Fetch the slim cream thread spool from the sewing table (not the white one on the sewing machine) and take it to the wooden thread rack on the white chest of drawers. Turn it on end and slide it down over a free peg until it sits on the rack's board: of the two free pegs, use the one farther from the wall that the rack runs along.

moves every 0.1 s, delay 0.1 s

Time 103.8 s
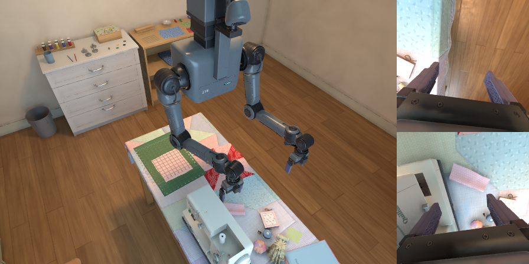C546 R539803435500600500586500552094e474763496 L633807482500600500586500552094e580762554

hold
B502503505
B508510518
B515519535
B521527549
B525532559
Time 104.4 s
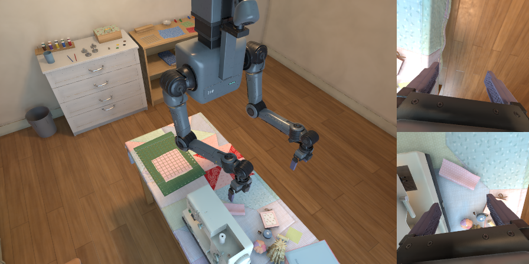C546 R559803437500600500580500560094e488763492 L648807493500600500580500560094e588762560

B526535564
B526535564
B524532558
B520526548
B514518533
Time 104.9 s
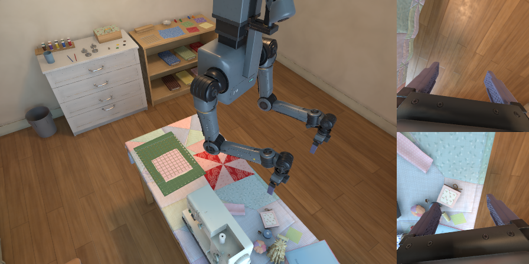C546 R602803449500600500566500575094e518763487 L678807522500600500566500575094e603762573

B506508516
hold
hold
hold
hold
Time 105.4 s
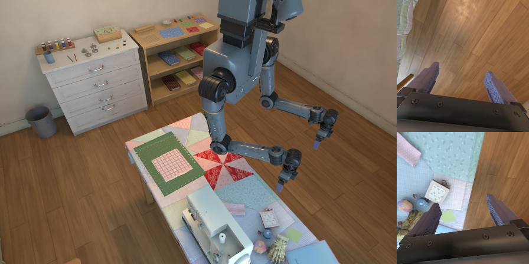C546 R610803452500600500563500578094e528763487 L682807528500600500563500578094e607762578

hold
hold
R499503494499499498490
R498508487497499495481
R496514478495498492500
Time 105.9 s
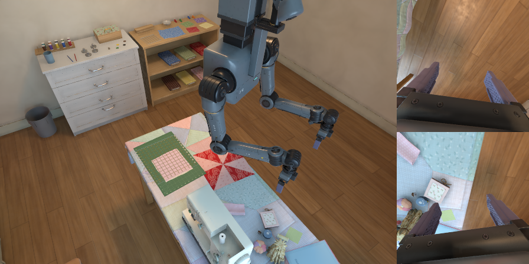C546 R610804450502600499562500579094e527763488 L682807529500600500562500578094e607762578

R495520470493496489474
R494524462491495486500
R493527456489495483490
R493528453489495482500
R493528453489494482491
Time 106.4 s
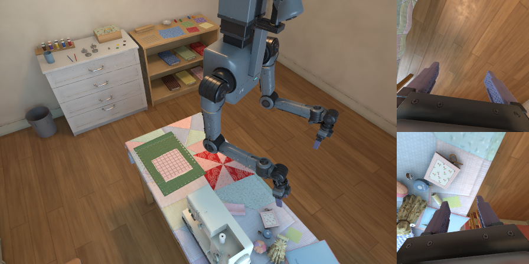C546 R607816430528595484555498583055e519764491 L682807529500600500562500578094e607762578

R493528454488494482500
R492527456488495483500e492500488
R492523460490496485500
R494519465492496486500
R497513476494497490500
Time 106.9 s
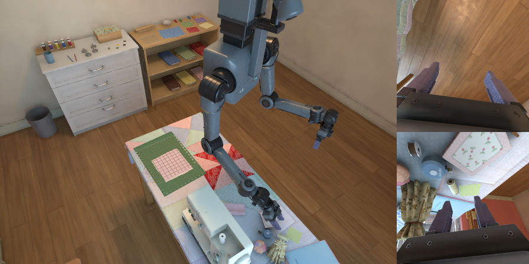C546 R603831407556577471546499589046e516764489 L682807529500600500562500578094e607762578

R497508485496498494500
R499504493498499496500
hold
R500501500
hold
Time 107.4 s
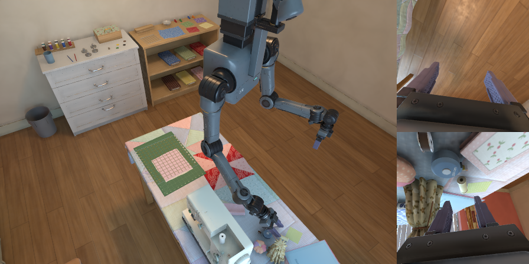C546 R602834401564570469544500590046e515763483 L682807529500600500562500578094e607762578

hold
R502504500
R505509499500501501500
R508513499
R510516499500501500500
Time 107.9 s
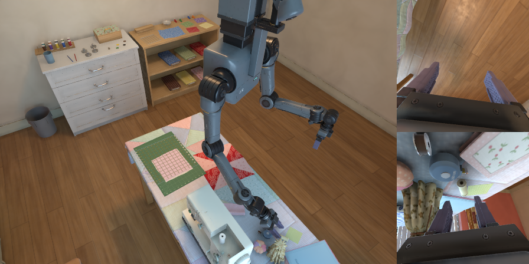C546 R604837401563571469544500590046e518763481 L682807529500600500562500578094e607762578

R507518498
R505516498
R503514498
R502512499
R501509500
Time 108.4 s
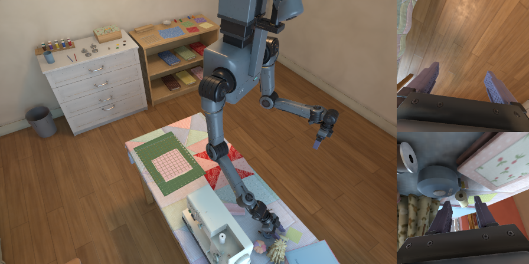C546 R607845400563571468545500589046e522762477 L682807529500600500562500578094e607762579

R501505500
R501503500
R500501500
hold
R499500500500500500466
R500500500
hold
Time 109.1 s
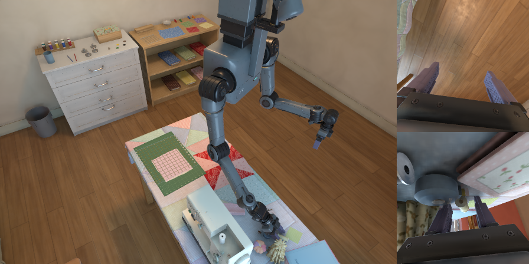C546 R607848400563571468545500589046e523762475 L682807529500600500562500578094e607762578

hold
hold
hold
hold
hold
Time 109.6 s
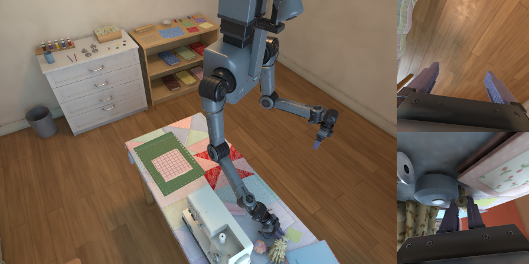C546 R607848400563571468545500589021e523762475 L682807529500600500562500578094e607762578

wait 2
R500495500
R500489500
R500480500
R501472499499500501500
R504466498496497503500
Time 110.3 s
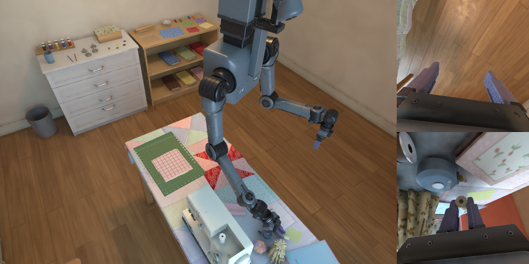C546 R607841399563571468545500589020e521762478 L682807529500600500562500578094e607762578

R508464497492493506500
R512465495486489511500e495500499
R516466493481486515500e495499491
R518466494478484518500
R517466494476482521500
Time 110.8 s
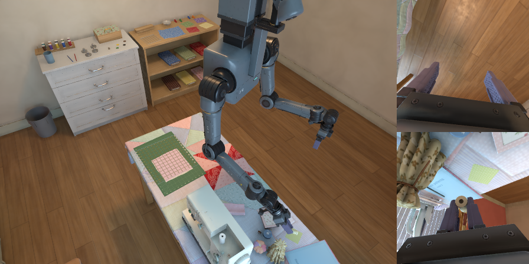C546 R613822397555574461524530592020e517763478 L682807529500600500562500578094e607762578

R515465497475481523500
R512464500476482523500
R508463503477483524500
R504461505478483526500
R498462507480483528500
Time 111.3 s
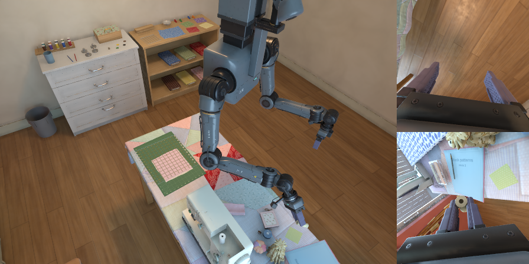C546 R620799397536572441466569564020e513754453 L682807529500600500562500578094e607762578

R493464509482484530500
R486470510485485531500
R479478510488486533500
R472487511492486535500
R468494510495487535500
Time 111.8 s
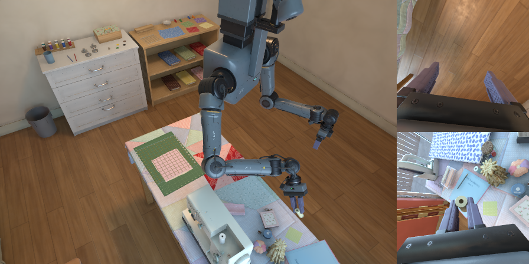C546 R612785402514570430419549532020e515740433 L682807529500600500562500578094e607762578

R467498509499489532500
R469500506501492527500
R476500505502495520500
R484500503501497513500
R493500501501499506500
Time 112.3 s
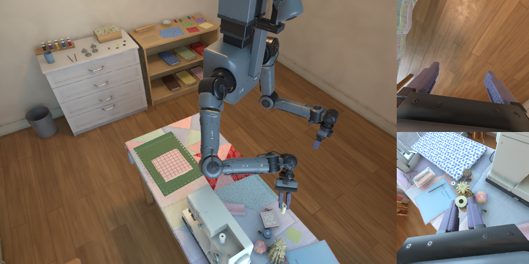C546 R596784406491571430401503516020e511738432 L682807529500600500562500578094e607762578

hold
hold
hold
hold
B495501498
B488502496
